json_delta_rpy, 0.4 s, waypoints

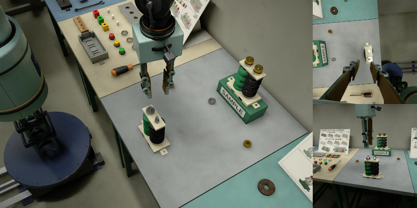R 452 -501 254, 0 0 -100, -97 22 0, 45. Camera 159 -1014 970, 29 52 -81, 87 -49 0

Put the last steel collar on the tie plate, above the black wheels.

{"arm": {"position": {"x": 68.8, "y": 3.0, "z": 12.1}, "rotation": {"roll": 0.3, "pitch": 0.0, "yaw": -17.9}}}
